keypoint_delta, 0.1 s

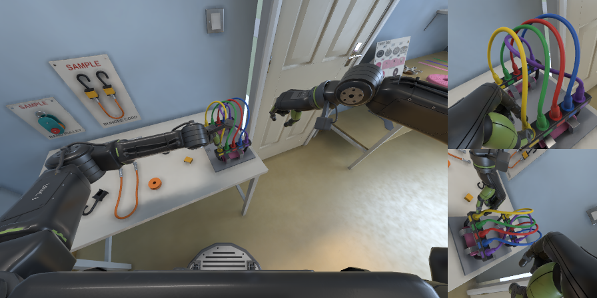R 194 332 402, 7 95 30, -83 -11 55, 16, tips 15 25 124, 15 69 125, 6 43 74, -10 40 66, -21 39 59. L -18 473 422, 37 93 10, 20 3 -98, 3, tips 15 -34 125, 16 -60 126, 6 -44 75, -10 -40 66, -21 -39 60. Base. Head 0 50. Camera 1393, 0 77 64, 100 0 0

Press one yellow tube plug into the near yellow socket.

R500500500504501498496499503t500499500i500500500m500500500r500500500l500500500 L500500500499500504501500496t500492497i501508496m500500499r500500500l500500499 B500500500
